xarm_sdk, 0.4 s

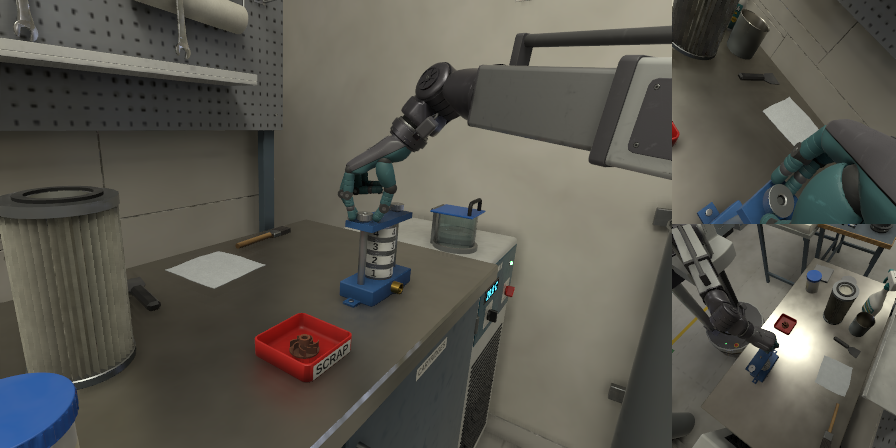R 726 -184 162, -1 0 -100, 90 43 -1, 26, tips 15 28 122, 24 70 123, 6 68 123, -9 31 78, -18 32 70. Base. Camera 330 340 319, 64 -72 -26, -74 -67 4
arm.set_servo_cartesian([725.6, -184.1, 162.0, -179.5, 0.1, 115.3])
arm.set_gripper_position(237)
arm.move_thumb(14.8, 27.9, 122.3)
arm.move_index(23.6, 69.6, 122.9)
arm.move_middle(6.4, 68.2, 122.8)
arm.move_ring(-8.9, 31.1, 78.2)
arm.move_little(-18.2, 32.1, 69.8)
base.move(0.0, 0.0, 0.0)

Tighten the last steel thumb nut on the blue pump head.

arm.set_servo_cartesian([726.2, -184.8, 162.4, -180.1, -0.3, 130.6])
arm.set_gripper_position(53)
arm.move_thumb(17.1, 48.8, 114.7)
arm.move_index(22.7, 59.0, 121.0)
arm.move_middle(5.4, 57.3, 119.2)
arm.move_ring(-8.9, 31.2, 75.2)
arm.move_little(-17.2, 32.1, 68.8)
